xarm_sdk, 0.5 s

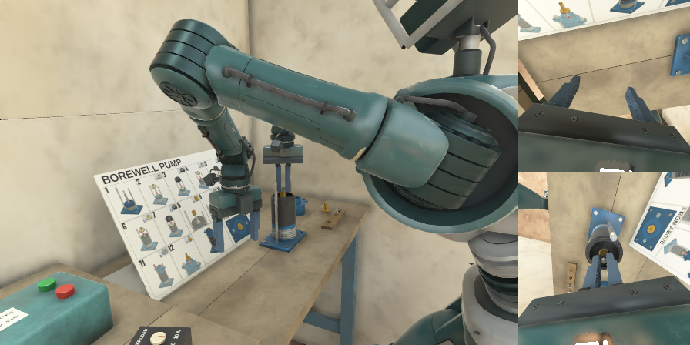R 445 -148 167, 1 -2 -100, 87 49 0, 12. L 439 94 100, 1 -1 -100, -39 -92 0, 82. Base. Camera 37 639 410, 52 -83 -22, -85 -52 -3
right.set_servo_cartesian([444.8, -148.0, 166.6, 179.9, 1.1, 119.2])
right.set_gripper_position(92)
left.set_servo_cartesian([438.7, 94.0, 99.9, 179.9, -0.6, -22.7])
left.set_gripper_position(630)
base.move(0.0, 0.0, 0.0)

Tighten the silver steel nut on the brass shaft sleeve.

right.set_servo_cartesian([445.5, -148.7, 166.6, 179.4, 1.0, 103.3])
right.set_gripper_position(0)
left.set_servo_cartesian([438.8, 94.1, 99.9, 179.9, -0.6, -22.7])
base.move(-0.2, 0.0, 0.0)
